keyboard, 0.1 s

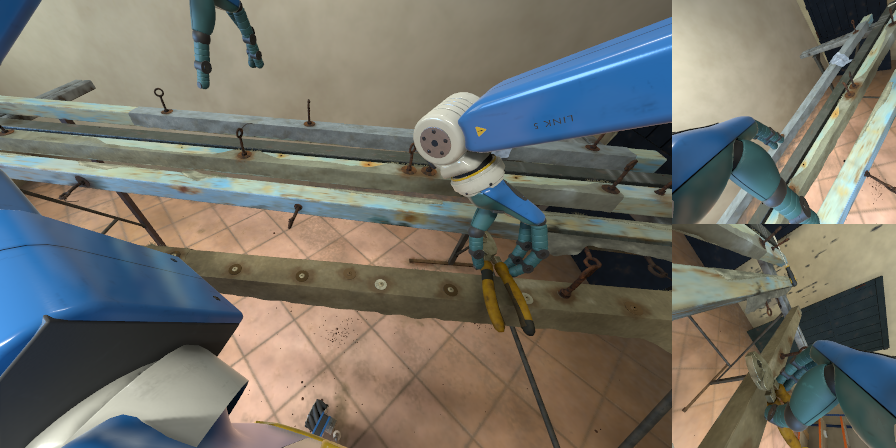R 252 335 236, -1 91 -42, 98 -7 -17, 30, tips 14 21 124, 21 64 125, 5 68 126. L -167 130 467, 0 100 0, -48 0 -88, 96, tips 15 12 123, 21 -106 124, 4 -106 125. Camera 1509, 0 72 69, 100 0 0

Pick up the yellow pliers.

R> f5 x15
